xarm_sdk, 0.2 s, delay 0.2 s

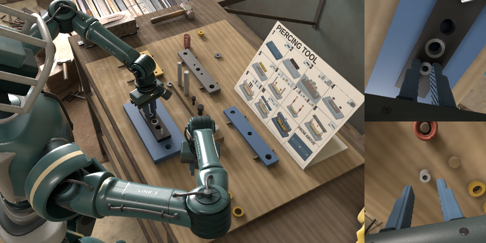R 404 -275 75, 0 -1 -100, 71 -71 1, 33. L 446 18 65, 0 -5 -100, -100 0 0, 16. Base. Camera -61 -720 1065, 43 48 -76, 74 -67 -1
right.set_servo_cartesian([404.1, -274.8, 74.9, 179.4, 0.2, 45.2])
right.set_gripper_position(253)
left.set_servo_cartesian([445.7, 17.9, 65.5, -179.9, -3.0, -90.0])
left.set_gripper_position(122)
base.move(0.0, 0.0, 0.0)

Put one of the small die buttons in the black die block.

right.set_servo_cartesian([404.3, -274.8, 69.9, 179.4, 0.2, 45.2])
left.set_servo_cartesian([445.7, 17.9, 65.5, -179.9, -3.1, -90.1])
left.set_gripper_position(0)
base.move(0.0, 0.1, 0.0)
